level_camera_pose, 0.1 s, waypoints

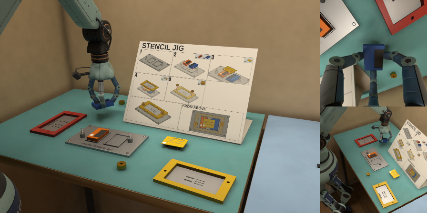R -213 390 1020, 0 100 2, -7 -2 100, 49, tips 0 -33 146, 28 17 146, -28 15 146. Base. Camera 457, -1 38 93, 100 2 0
R447598505500600502493498600049t500500500i500500500m500500500 B500500500

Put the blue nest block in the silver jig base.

R455598483500600501450499587034t500511497i485491495m514493495
